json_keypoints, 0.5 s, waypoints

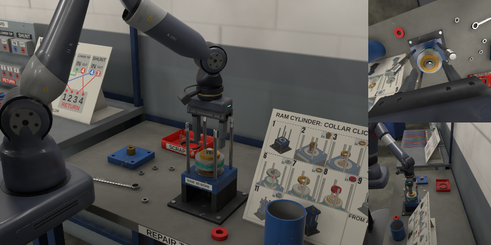R 405 -282 190, 0 0 -100, 0 100 0, 65. Base. Camera -528 -850 665, 77 53 -36, 57 -82 -2
{"arm": {"points": [405.1, -282.7, 309.5, 405.3, -324.9, 189.4, 404.9, -240.0, 189.6]}, "base": [0.0, 0.0, 0.000]}

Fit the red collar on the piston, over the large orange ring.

{"arm": {"points": [397.0, -289.8, 394.4, 397.4, -327.8, 274.4, 397.1, -252.0, 274.3]}, "base": [0.0, 0.2, 0.000]}
